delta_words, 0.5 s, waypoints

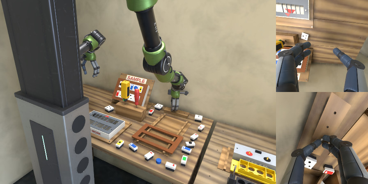R 256 639 1162, 1 100 -4, 6 -4 -100, 1, tips 0 -10 145, 12 10 147, -12 7 146. L -288 425 1199, 0 100 0, -87 0 49, 60, tips 0 39 146, 12 -38 147, -12 -38 147. Base. Camera 676, 1 41 91, 100 -3 0

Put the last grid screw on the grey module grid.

R left 5 up 25 near 5 tipaway 0 close 1t500503500i500497500m500499500 L right 50 near 10 tipnear 1 cw 21 tipright 1 open 1t500500500i500500500m500500500 B500500500
